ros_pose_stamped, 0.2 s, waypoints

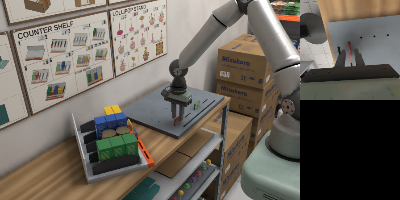R 506 -31 53, 0 0 -100, 100 0 0, 25. Base. Camera -77 885 688, 56 -69 -45, -79 -61 -3
pose: {position: {x: 0.5064, y: -0.0305, z: 0.0532}, orientation: {x: 0.706, y: 0.708, z: 0.001, w: 0.001}}
gripper: {position: 0.0252}
base: {forward: 0.0000, left: 0.0000, turn_left: 0.000}

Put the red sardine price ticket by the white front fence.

pose: {position: {x: 0.5064, y: -0.0305, z: 0.0471}, orientation: {x: 0.706, y: 0.708, z: 0.001, w: 0.001}}
